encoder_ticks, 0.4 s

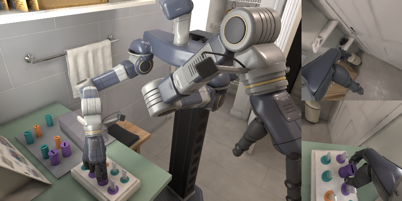R joints 14 71 -73 85 66 -66 4, 496 88 105, 1 1 -100, 47 89 1, 41, tips 15 19 125, 24 75 125, 6 75 125, -10 41 61, -22 40 56. L joints 9 113 46 61 -90 -101 -4, 420 547 455, -1 0 -100, -26 -97 0, 96, tips 15 12 123, 21 -106 124, 4 -106 125, -13 -107 122, -28 -104 102. Torso joints 576. Base. Camera 725 605 736, -57 -64 -51, -76 65 3
2203,2855,1212,3013,2803,1298,2090,41,15,19,125,24,75,125,6,75,125,-10,41,61,-22,40,56,2148,3332,2572,2746,1029,895,1999,96,15,12,123,21,-106,124,4,-106,125,-13,-107,122,-28,-104,102,576,0,0,2048

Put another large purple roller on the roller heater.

2200,2864,1221,3013,2810,1288,2092,41,15,19,125,24,74,125,6,75,125,-10,41,65,-21,39,59,2148,3332,2572,2746,1029,895,1999,96,15,12,123,21,-106,124,4,-106,125,-13,-107,122,-28,-104,102,576,0,0,2048
